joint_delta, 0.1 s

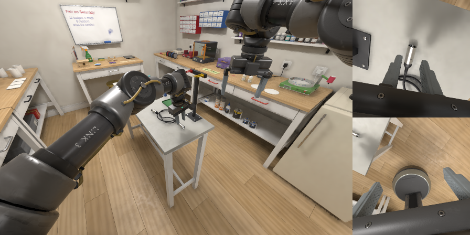R joints 133 -8 -145 48 -84 70 127, 609 -133 310, 0 0 -100, 0 -100 0, 110. L joints 103 -7 -137 37 -55 44 15, 727 101 62, 13 -10 -99, -74 65 -16, 32. Torso joints 607. Camera 136 16 519, 79 15 -59, 19 -98 0

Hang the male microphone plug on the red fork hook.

R500500499500500501500500 L478491485475514506501500
